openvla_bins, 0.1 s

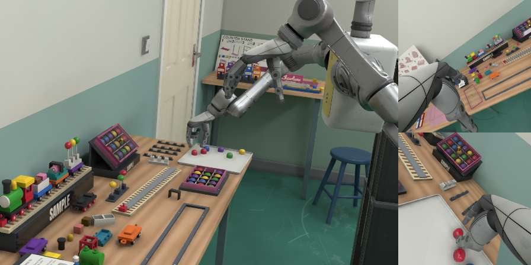R -12 51 2472, -8 96 28, -99 -5 -13, 18, tips 15 27 134, 16 75 136, 7 47 80, -10 43 71. L 134 -90 1387, -8 96 28, 99 12 -11, 104, tips 9 10 133, 25 -112 135, 6 -113 135, -11 -113 131. Base. Camera 802, 8 -96 -28

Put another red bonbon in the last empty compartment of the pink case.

128 128 129 128 128 128 44 128 128 128 128 128 128 128 128 128 128 128 128 128 128 128 128 128 128 255 128 128 128 128 128 128 128 128 128 128 128 128 128 128 128
